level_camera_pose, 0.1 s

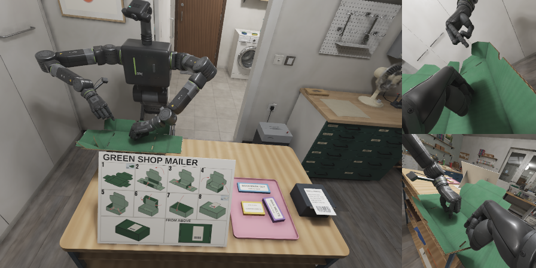R -392 607 859, 50 86 -11, 47 -38 -80, 0, tips 21 44 80, 17 48 125, 6 44 74, -10 40 66, -22 39 59. L -271 690 814, -35 94 -6, 92 35 15, 0, tips 21 -44 81, 17 -47 124, 6 -44 74, -10 -40 67, -22 -38 59. Base. Camera 1564, 6 61 79, 99 -10 0
R402652465550586489547462420000t500500500i500500500m500500500r500500500l500500500 L432672453465594494592535515000t500500500i500500500m500500500r500500500l500500500 B500500500

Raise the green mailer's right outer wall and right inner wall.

R398651463553584490544463419000t500500499i500499500m500499500 L432676454466594494593534515000t499500500i498499500r500500501
